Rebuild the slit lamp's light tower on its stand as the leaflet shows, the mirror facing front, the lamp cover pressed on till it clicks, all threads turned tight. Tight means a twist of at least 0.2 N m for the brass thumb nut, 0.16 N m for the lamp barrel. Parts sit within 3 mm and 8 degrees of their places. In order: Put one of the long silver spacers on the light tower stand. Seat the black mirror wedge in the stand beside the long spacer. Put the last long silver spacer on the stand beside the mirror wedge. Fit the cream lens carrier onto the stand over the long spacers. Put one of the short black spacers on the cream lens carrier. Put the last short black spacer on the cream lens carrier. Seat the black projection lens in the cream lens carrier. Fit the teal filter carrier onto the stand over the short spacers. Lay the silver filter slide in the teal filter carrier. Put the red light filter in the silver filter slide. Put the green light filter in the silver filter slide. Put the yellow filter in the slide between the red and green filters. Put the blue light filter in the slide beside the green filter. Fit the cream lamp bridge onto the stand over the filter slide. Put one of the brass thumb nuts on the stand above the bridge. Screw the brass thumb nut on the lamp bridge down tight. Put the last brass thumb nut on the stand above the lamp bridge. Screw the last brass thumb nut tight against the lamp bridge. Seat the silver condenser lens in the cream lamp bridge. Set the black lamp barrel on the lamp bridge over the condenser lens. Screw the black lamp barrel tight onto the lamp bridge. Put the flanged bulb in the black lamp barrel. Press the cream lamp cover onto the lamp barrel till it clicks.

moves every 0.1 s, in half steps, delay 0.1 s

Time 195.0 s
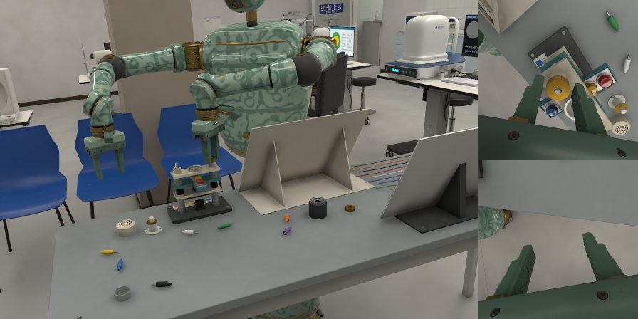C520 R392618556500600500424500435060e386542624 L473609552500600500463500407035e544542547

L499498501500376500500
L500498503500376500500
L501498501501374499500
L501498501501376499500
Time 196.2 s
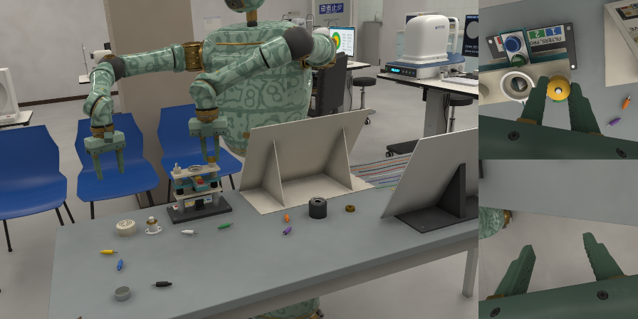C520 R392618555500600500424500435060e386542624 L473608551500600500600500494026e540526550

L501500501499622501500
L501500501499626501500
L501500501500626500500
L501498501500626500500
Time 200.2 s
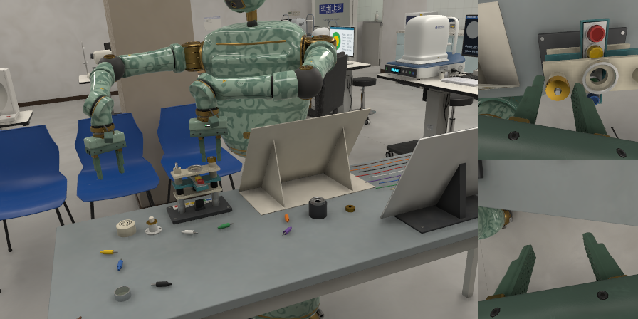C520 R392618555500600500424500435060e386542624 L473609552500600500401500486035e545553548

L501498501501384499500
L500500500500384500500
L500498500500384500500
L501498501501384499500
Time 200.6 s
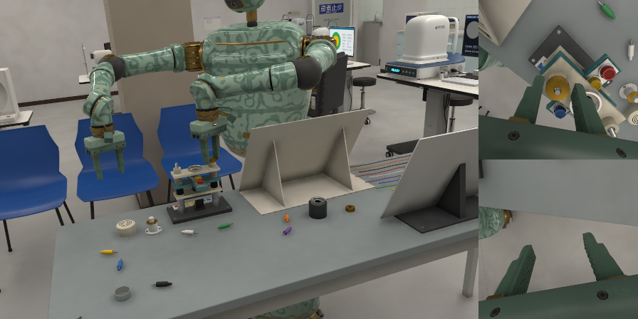C520 R392618556500600500424500435060e386542624 L473609551500600499445499417035e545546547

L501498501501384499500
L501500501500384500500
L500498503500384500500
L501498501500384500500
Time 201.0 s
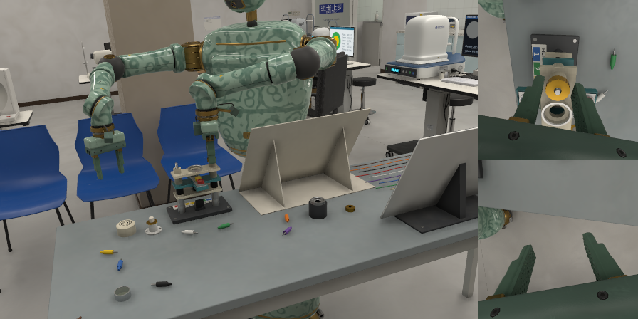C520 R392618556500600500424500435060e386542624 L473609552500600499525499403035e544539548

L500498500500384500500
L501500501503384500500
L500498500503384500500
L500498500500384500500
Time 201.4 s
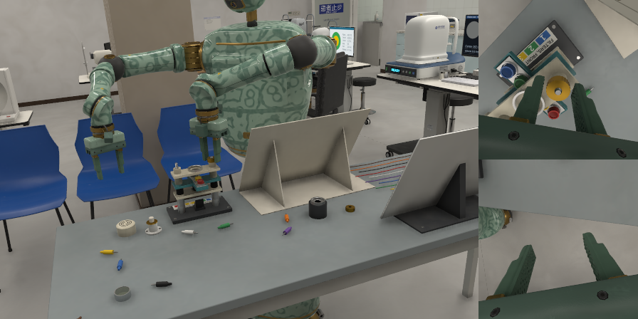C520 R392618556500600500424500435060e386542624 L473609552500600500589500454035e542532549

L501498501499384499500
L501500501500384500500
L501498501500410500500
L501498501500454500500
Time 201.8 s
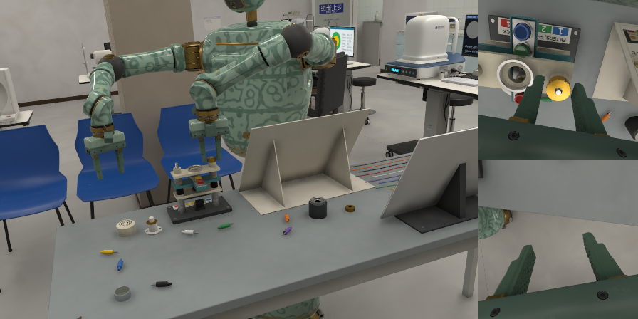C520 R392618556500600500424500435060e386542624 L473609551500600500594500534035e539524551

hold
hold
hold
L500500500500502500465
hold
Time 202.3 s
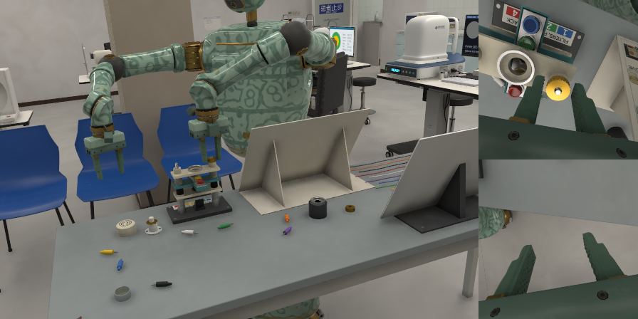C520 R392618556500600500424500435060e386542624 L473609552500600500590500544035e538522552

hold
hold
L500498500500526500500
L500500500500572500500
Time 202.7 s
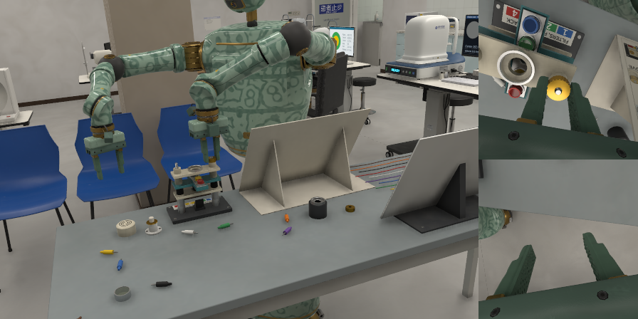C520 R392618556500600500424500435060e386542624 L473609552500600500590500544025e538523552

L500498500500606500500
L500498500500618500500
L500498500501620501500
L500498500501622501500
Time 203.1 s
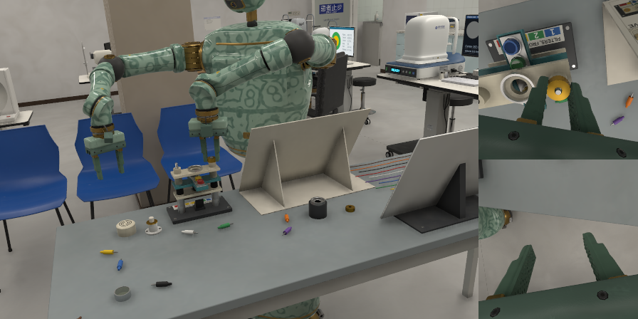C520 R392618556500600500424500435060e386542624 L473609552501600500598499481025e541529550

L500498500500620503500
L500498500500620503500
L500498500499620501500
L500498500499622501500
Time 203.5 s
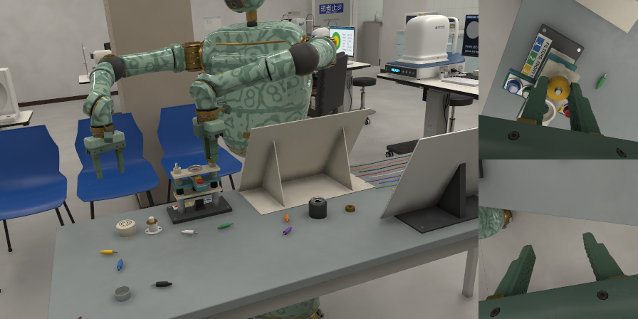C520 R392618556500600500424500435060e386542624 L473609552500600500548500412025e543537548

L500498500499622501500
L500498500499620501500
L500498500499620501500
L500498500499620501500
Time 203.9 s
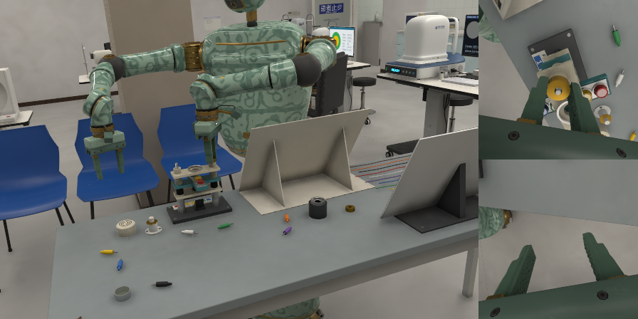C520 R392618556500600500424500435060e386542624 L473609552500600500464500407025e544545547

L500498500499622501500
L500498500499622501500
L500498500500622503500
L500498500500620503500
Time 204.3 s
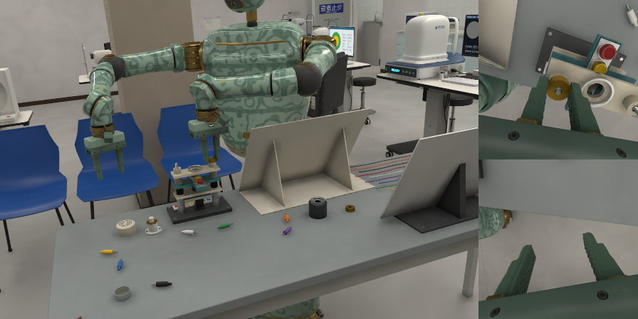C520 R392618556500600500424500435060e386542624 L473609552500600500406500467025e545551548

L500498500499620501500
L500498500499620501500
L500498500500622503500
L499498499500622503500
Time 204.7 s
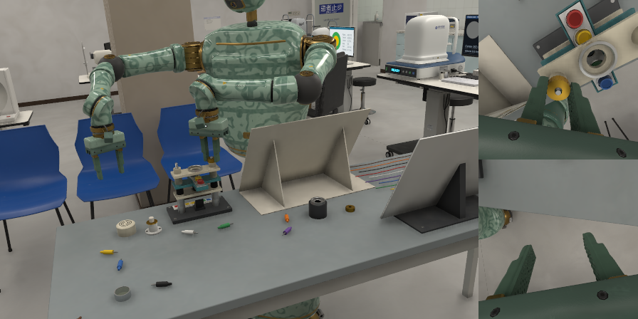C520 R392618556500600500424500435060e386542624 L473609552501600500414500550025e545557549

L499498499500620503500
L500498500500620503500
L500498500500622503500
L500498500500622503500
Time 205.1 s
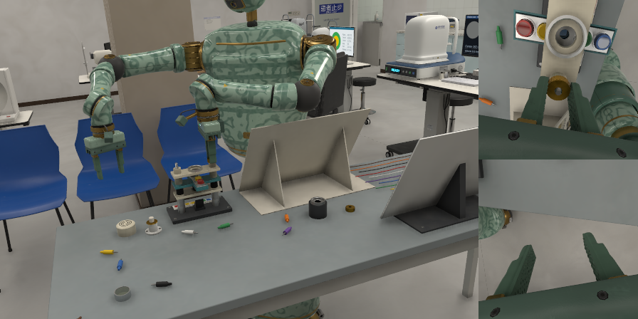C520 R392618556500600500424500435060e386542624 L473609552501600500483500599025e545563551

L500498500499596501500
L500498500499550501500
L500498500500516500500
hold
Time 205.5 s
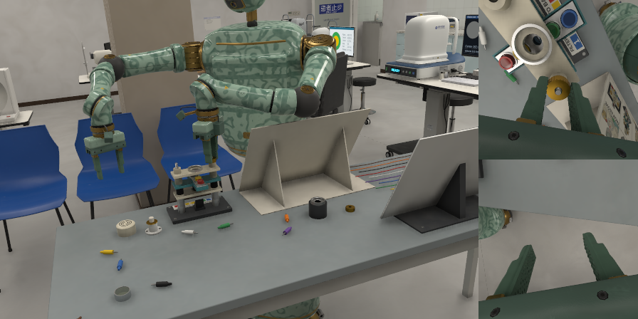C520 R392618556500600500424500435060e386542624 L473609552500600500545500589026e544568552

hold
L500498500500524500500
L500498500500550500500
L500498500500562500500e489536520
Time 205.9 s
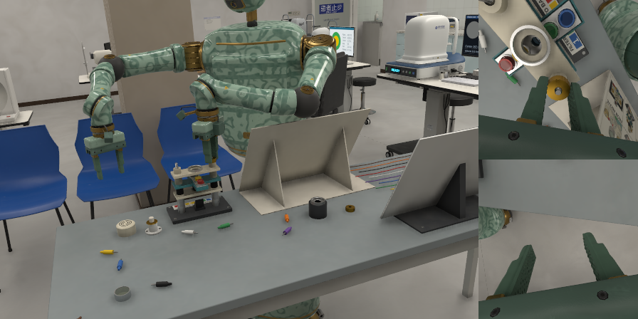C520 R392618556500600500424500435060e386542624 L473609552500600500551500586026e544568553

L500500500499548501500e485550530
L500500500499526501500
hold
L500500500500500500500
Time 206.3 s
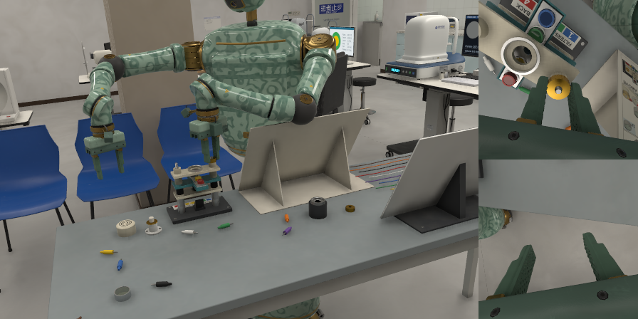C520 R392618556500600500424500435060e386542624 L473609552500600500574500567026e542574556

hold
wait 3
L501500499500500500510
L501500499500500500509
hold
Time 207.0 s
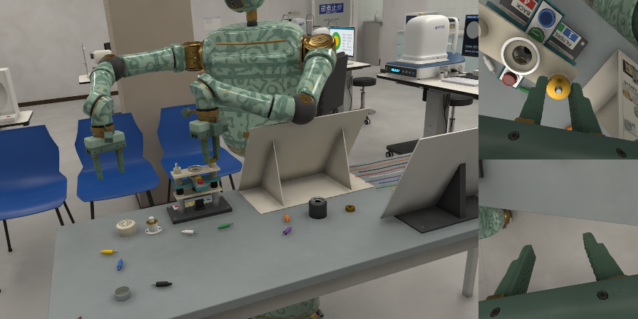C520 R392618556500600500424500435060e386542624 L473609551500600500574500567036e542574556

hold
L500500503500478500500
L500500503500432500500
L501500501501394499500
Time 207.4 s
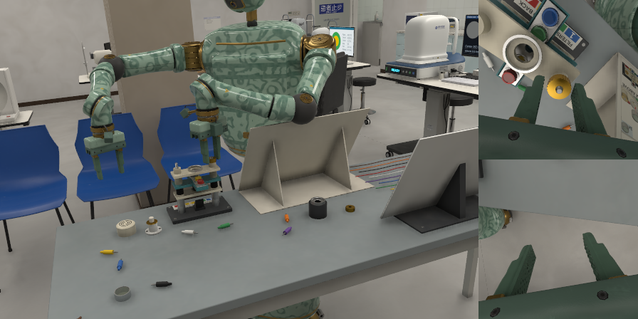C520 R392618556500600500424500435060e386542624 L473609551500600500566500575035e543574556

L501498501501382499500
L500498503500380500500e506474489
L500500500500380500500
L500500500500378500500
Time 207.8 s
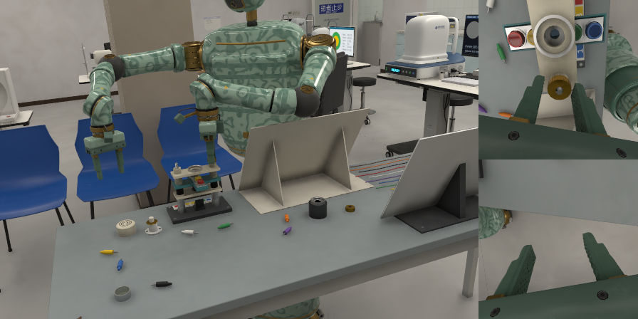C520 R392618556500600500424500435060e386542624 L473609552500600500488500599035e544567552

L500498500500378500500
L501498501500378500500
L501500501501380499500
L501500501501380499500e501474493
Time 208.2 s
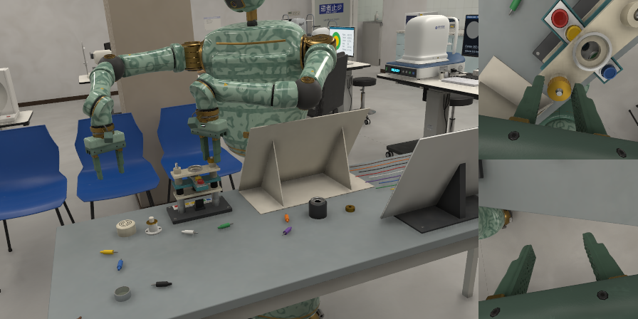C520 R392618556500600500424500435060e386542624 L473609551500600500416500554035e545561550

L501498501501378499500
L501498501500400500500
L500498500500446500500
hold
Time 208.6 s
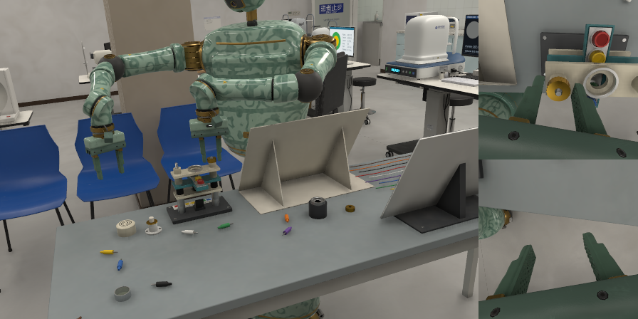C520 R392618556500600500424500435060e386542624 L473609551500600500402500481035e545555548

hold
hold
L500500503e500488497
Le499456493
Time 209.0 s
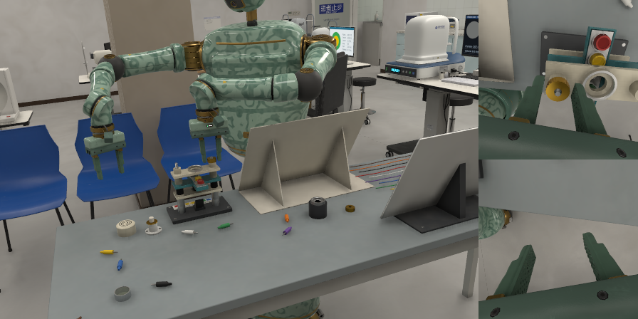C520 R392618556500600500424500435060e386542624 L473609551500600500402500479035e545555548

Le496426493
L501498501e492414497
Le484416504
Le480416511
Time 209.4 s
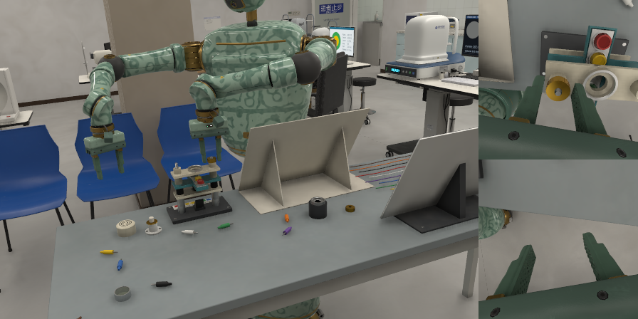C520 R392618556500600500424500435060e386542624 L473609552500600500402500479035e543538548

Le476416518
Le472418526
Re500496500 Le468426530
L501498499e472444528
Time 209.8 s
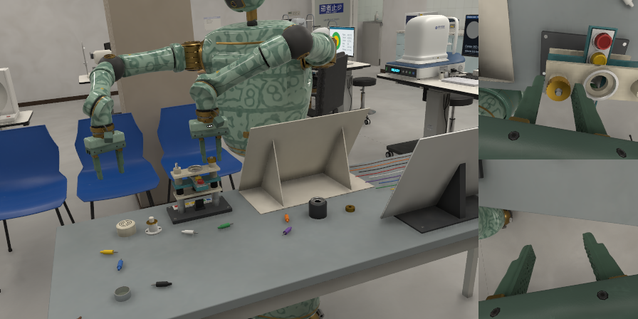C520 R392618556500600500424500435060e386542624 L473609552500600500402500479035e539525551

Le482468518
hold
hold
hold
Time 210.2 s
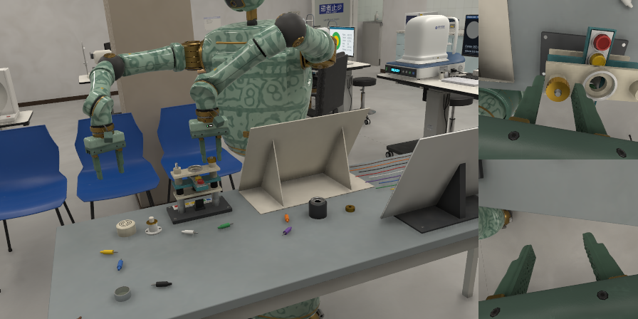C520 R392618556500600500424500435060e386541624 L473609551500600500402500479035e535517555

hold
L500500503500500500465e504508496
Le507512493
hold
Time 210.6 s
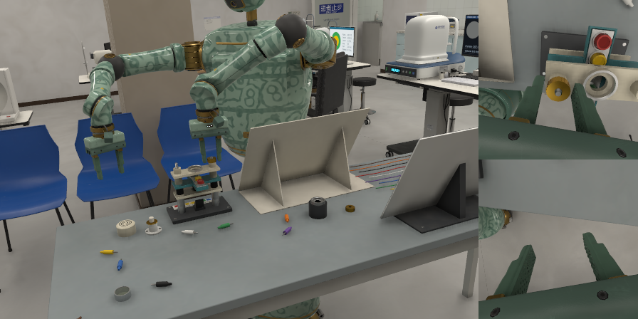C520 R392618556500600500424500435060e386542624 L473609552500600500402500479026e536518555

hold
L501498501500504500500
L501498501500532500500
L501498501500564500500
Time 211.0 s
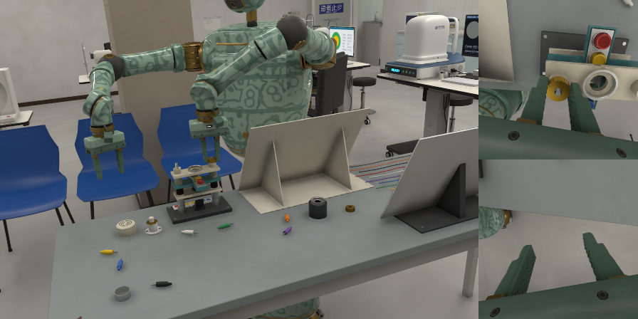C520 R392618556500600500424500435060e386542624 L473609552500600500402500482026e536519554

R501498501 L501498501500582500500e508524489
L501498501499578501500
L503500500499550501500
L503500500500522500500
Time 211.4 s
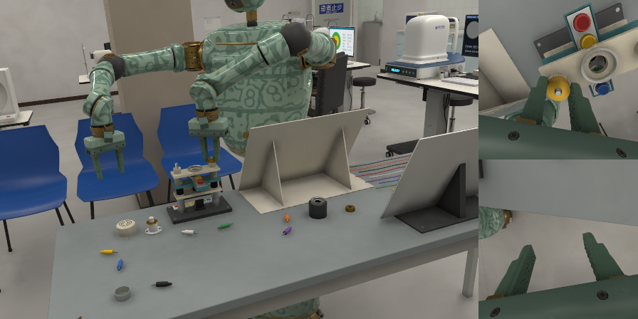C520 R392618556500600500424500435060e386542624 L473609552500600500406500533026e538523552

hold
hold
L501500501500500500510
L501500501500500500509
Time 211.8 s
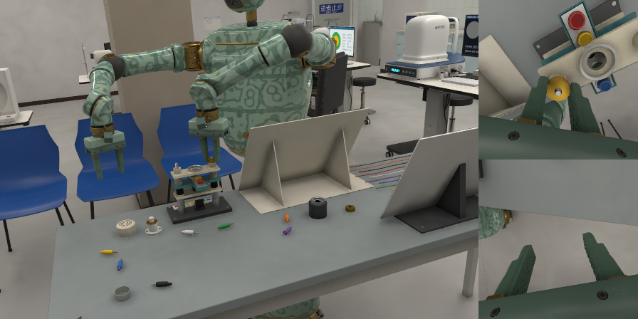C520 R392618556500600500424500435060e386542624 L473609552500600500407500537026e539524551

hold
hold
L500496500
L501480501
L506456500
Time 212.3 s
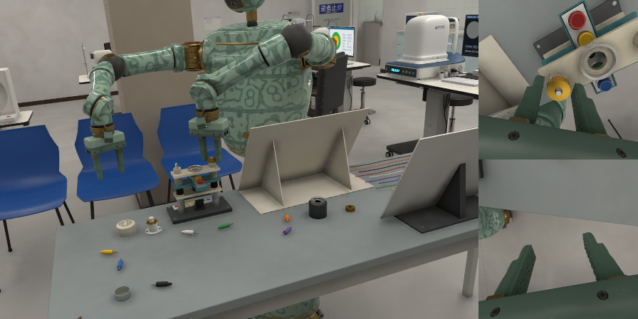C520 R392618556500600500424500435060e386542624 L473609552500600500407500537035e539524551

L516424499500498500500
L530398496500496500508e540430508
L542384494500494500500e552420513
L552384493500494500500e562426514
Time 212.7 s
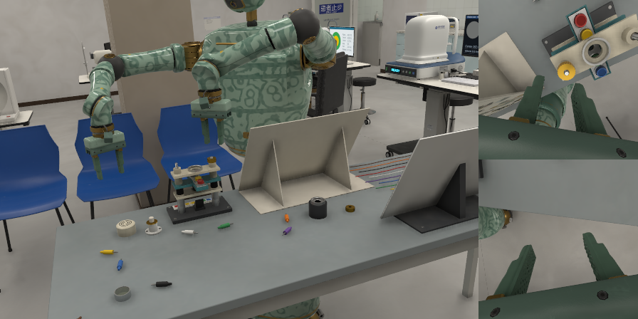C520 R392618556500600500424500435060e386542624 L477592551500600500407500536043e544515552

L562398491501494499500e569440513
L571418488501492499500e572450513
L590450486501488499500
L612478484500486497500
